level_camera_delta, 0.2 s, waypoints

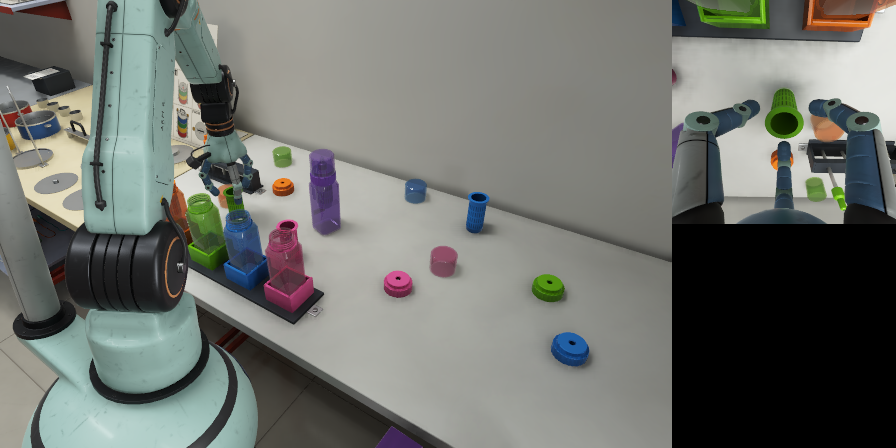R -266 582 942, 0 100 0, -43 0 90, 64, tips 0 -40 147, 35 20 147, -34 20 147. Base. Camera 671, -3 59 81, 100 5 0

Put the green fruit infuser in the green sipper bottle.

R500509499500500500501t500500500i500500500m499500500 B500500500
